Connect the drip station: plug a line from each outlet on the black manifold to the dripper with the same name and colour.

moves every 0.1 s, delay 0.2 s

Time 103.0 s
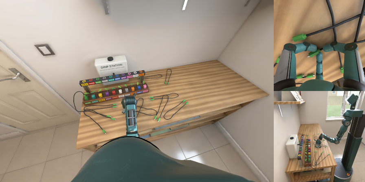C550 R480675348500600500539500408019t500482636i517510634m487507637e492644272

Rt500513491i485492491m516491486
R499501500t500512492m515491488
R499496500t500510494i492495496m514492490
R500490500t500509496i500500503m513493492
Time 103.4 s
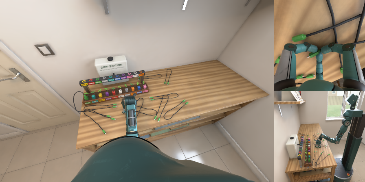C550 R480676348500600500539500408009t500485634i509505629m489507635e492644271

R500485500t500507496i503502504m511494493
R500482500t500508496m511493492
R500479501t500508495i501501501
R500483500i500500499
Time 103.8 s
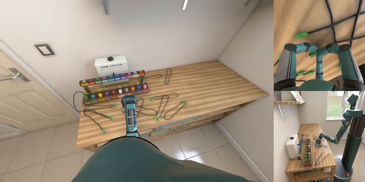C550 R480671348500600500539500408007t500485636i506504629m489507636e492643272

R500491500t500507496i502501501m510494493
Rt500505497i504502503m507496495
hold
hold
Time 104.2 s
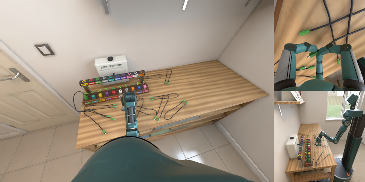C550 R480665348500600500539500408008t500485636i508505630m489507636e492642275

R508489506506494496500i501500500
R516477511513487493500t500507497i499499500m509495495
R520472513517482490500
R520474512517479488500
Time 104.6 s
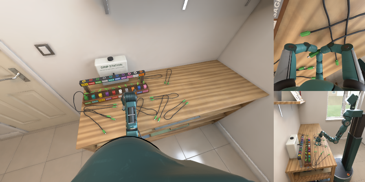C550 R482662349503600506545504411011t500485636i511506632m488507636e492642275

R521475513517478485500
R522476514517477483500
R524478514517477482500
R526481514517478481500
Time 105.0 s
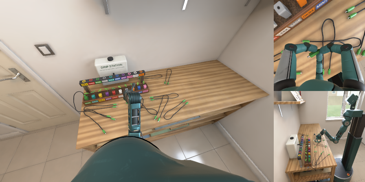C550 R491651356515593534571513431010t500485637i509505632m488507637e494643275

R528484515516478480500
R530488515515479479500
R532494516514480479500
R533499516512481480500
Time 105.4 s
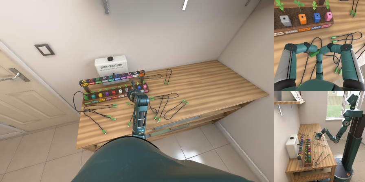C550 R503643363524576561592503461010t500485637i509505632m488507637e498643272

R532500518512482481500
R529499521512481482500
R523496526513480483500
R515492530514480485500
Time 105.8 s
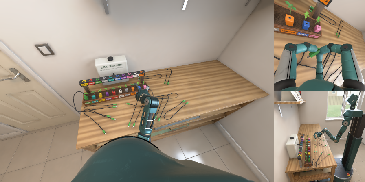C550 R516641371523555580597481486010t500485637i509505632m488507637e502644270

R505489533515479486500
R498488534515478488500
R494490534513479490500
R493494534511481493500
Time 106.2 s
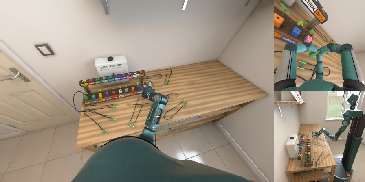C550 R521637384506534594592461509010t500485637i509505632m488507637e508641276

R492500532508484496500
R493504528505487498500t500508495i498499499m511494492
R494506523501491500500i499500499m510494493
R496506516499494501500t500507496m509495494
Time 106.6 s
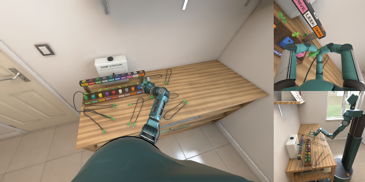C550 R517635398483520596583451525010t500485637i509505632m488507637e514634288

R498504508m509495493
R499501502499499500500
Ri501501501
hold
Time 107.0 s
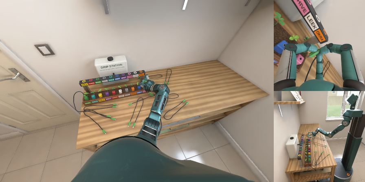C550 R516637404475520595582451532009t500485637i508505632m488507637e517628295

hold
hold
R499508503
R499516504
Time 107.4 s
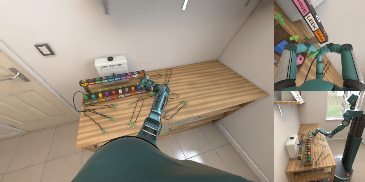C550 R516637404475521595581452532010t500485637i509505632m488507637e517628296

R499516503
R499512501
R499509500
R500508500
